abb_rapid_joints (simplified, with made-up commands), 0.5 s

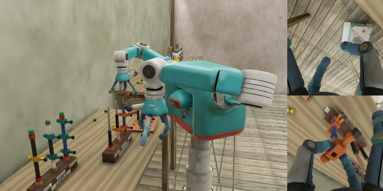R joints 78 98 -62 133 110 -88 -2, 315 -349 315, -2 1 -100, 56 83 0, 17, tips 0 -15 123, 79 0 120, 0 15 123, -84 0 118. L joints 92 90 -71 114 -69 95 5, 389 361 367, 0 0 -100, 75 -66 0, 30, tips 0 22 123, 96 0 109, 0 -22 123, -96 0 108. Torso joints 430. Base. Camera 667 1101 728, -30 -91 -28, -95 32 -2
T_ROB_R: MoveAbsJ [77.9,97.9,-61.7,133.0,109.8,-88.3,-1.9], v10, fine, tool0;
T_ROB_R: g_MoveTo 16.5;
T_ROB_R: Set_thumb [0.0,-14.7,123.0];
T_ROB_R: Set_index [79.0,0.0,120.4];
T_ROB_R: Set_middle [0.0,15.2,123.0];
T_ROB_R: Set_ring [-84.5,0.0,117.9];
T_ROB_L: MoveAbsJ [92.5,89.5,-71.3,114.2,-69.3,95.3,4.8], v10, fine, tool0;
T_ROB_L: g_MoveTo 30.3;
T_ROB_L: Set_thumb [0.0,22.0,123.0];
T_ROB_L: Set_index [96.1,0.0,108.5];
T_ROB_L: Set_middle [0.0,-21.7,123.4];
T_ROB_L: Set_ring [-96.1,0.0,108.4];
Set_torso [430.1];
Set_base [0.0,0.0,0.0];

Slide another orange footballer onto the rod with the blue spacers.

T_ROB_R: MoveAbsJ [72.0,96.7,-64.7,135.1,102.6,-82.5,-0.8], v100, fine, tool0;
T_ROB_R: g_MoveTo 1.7;
T_ROB_R: Set_thumb [0.0,-9.2,120.8];
T_ROB_R: Set_index [81.7,0.0,118.7];
T_ROB_R: Set_middle [0.0,7.9,119.8];
T_ROB_R: Set_ring [-87.7,0.0,115.4];
T_ROB_L: g_MoveTo 30.9;
T_ROB_L: Set_thumb [0.0,22.1,123.0];
T_ROB_L: Set_middle [0.0,-21.8,123.4];
T_ROB_L: Set_ring [-96.2,0.0,108.3];
